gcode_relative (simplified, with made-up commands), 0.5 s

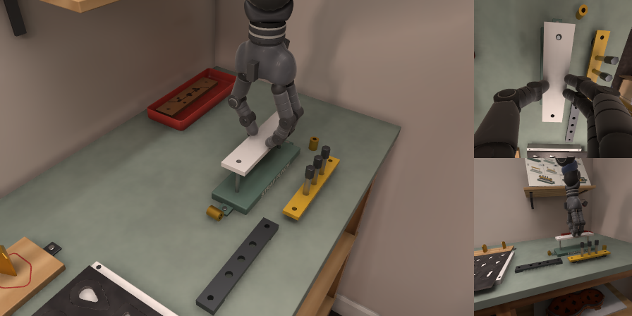R 756 -261 973, -2 -1 -100, -94 -34 2, 26, tips 0 -18 177, 15 30 179, -15 30 179. Base. Camera 297 172 1403, 60 -50 -62, -61 -79 4

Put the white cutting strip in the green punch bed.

G91 G1 X-0.4 Y-0.4 Z-8.9 A0.0 B0.0 C0.0 S11.6
